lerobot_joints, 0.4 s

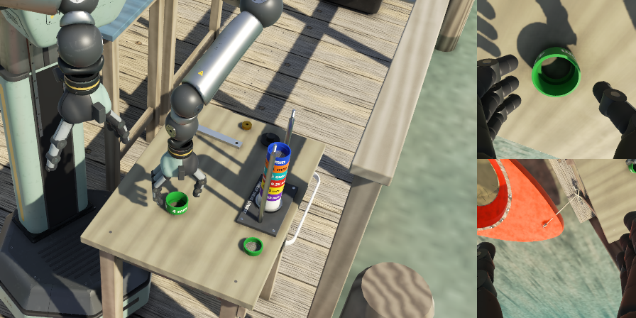R joints -40 141 55 108 -79 35 61, 496 -245 432, 0 0 -100, 0 100 0, 126, tips 0 -75 145, 23 74 147, 0 74 147, -23 74 147. L joints 86 14 -119 99 -61 -9 49, 443 49 59, 1 1 -100, 58 82 1, 77, tips 0 48 145, 23 -46 147, 0 -47 147, -23 -46 146. Torso joints 793. Base. Camera 1297 -751 1334, -46 55 -70, 69 72 11
{"right_j1.pos": -39.8, "right_j2.pos": 141.2, "right_j3.pos": 54.9, "right_j4.pos": 107.8, "right_j5.pos": -78.8, "right_j6.pos": 35.2, "right_j7.pos": 60.6, "right_grip.pos": 100, "right_thumb_x.pos": 0.0, "right_thumb_y.pos": -75.3, "right_thumb_z.pos": 145.1, "right_index_x.pos": 23.0, "right_index_y.pos": 73.6, "right_index_z.pos": 146.7, "right_middle_x.pos": 0.0, "right_middle_y.pos": 73.6, "right_middle_z.pos": 146.7, "right_ring_x.pos": -23.0, "right_ring_y.pos": 73.6, "right_ring_z.pos": 146.7, "left_j1.pos": 86.2, "left_j2.pos": 13.8, "left_j3.pos": -119.0, "left_j4.pos": 99.3, "left_j5.pos": -61.1, "left_j6.pos": -9.0, "left_j7.pos": 49.1, "left_grip.pos": 61, "left_thumb_x.pos": 0.0, "left_thumb_y.pos": 48.0, "left_thumb_z.pos": 145.0, "left_index_x.pos": 23.0, "left_index_y.pos": -46.1, "left_index_z.pos": 146.7, "left_middle_x.pos": 0.0, "left_middle_y.pos": -47.1, "left_middle_z.pos": 146.9, "left_ring_x.pos": -23.0, "left_ring_y.pos": -46.1, "left_ring_z.pos": 146.5, "t1.pos": 793.2, "forward.pos": 0.0, "left.pos": 0.0, "turn_left.pos": 0.0}

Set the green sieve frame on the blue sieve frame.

{"right_j1.pos": -39.5, "right_j2.pos": 141.3, "right_j3.pos": 55.0, "right_j4.pos": 107.6, "right_j5.pos": -79.0, "right_j6.pos": 35.5, "right_j7.pos": 60.3, "right_grip.pos": 100, "right_thumb_x.pos": 0.0, "right_thumb_y.pos": -75.3, "right_thumb_z.pos": 145.1, "right_index_x.pos": 23.0, "right_index_y.pos": 73.6, "right_index_z.pos": 146.8, "right_middle_x.pos": 0.0, "right_middle_y.pos": 73.6, "right_middle_z.pos": 146.8, "right_ring_x.pos": -23.0, "right_ring_y.pos": 73.6, "right_ring_z.pos": 146.8, "left_j1.pos": 84.5, "left_j2.pos": 12.8, "left_j3.pos": -121.4, "left_j4.pos": 97.0, "left_j5.pos": -58.3, "left_j6.pos": -9.8, "left_j7.pos": 47.9, "left_grip.pos": 46, "left_thumb_x.pos": 0.0, "left_thumb_y.pos": 37.3, "left_thumb_z.pos": 145.1, "left_index_x.pos": 23.0, "left_index_y.pos": -35.4, "left_index_z.pos": 146.7, "left_middle_x.pos": 0.0, "left_middle_y.pos": -37.0, "left_middle_z.pos": 146.9, "left_ring_x.pos": -23.0, "left_ring_y.pos": -35.5, "left_ring_z.pos": 146.5, "t1.pos": 790.5, "forward.pos": -0.1, "left.pos": -0.1, "turn_left.pos": 0.0}
